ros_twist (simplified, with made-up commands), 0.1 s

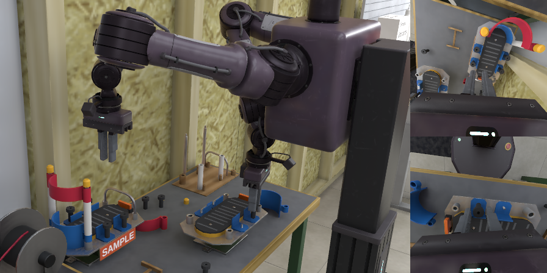R 203 -6 109, 0 0 -100, -20 98 0, 31. L 468 295 278, 0 0 -100, 99 17 0, 13. Base. Camera -336 1147 760, 49 -80 -34, -84 -54 5

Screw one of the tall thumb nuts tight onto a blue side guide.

right_twist: {linear: {x: 0.000, y: 0.000, z: 0.000}, angular: {x: -0.02, y: 0.01, z: 0.17}}
right_gripper: {position: 0.000}
left_twist: {linear: {x: 0.000, y: 0.000, z: 0.000}, angular: {x: 0.00, y: 0.00, z: 0.00}}
left_gripper: {position: 0.013}
cmd_vel: {linear: {x: 0.000, y: 0.000}, angular: {z: 0.00}}
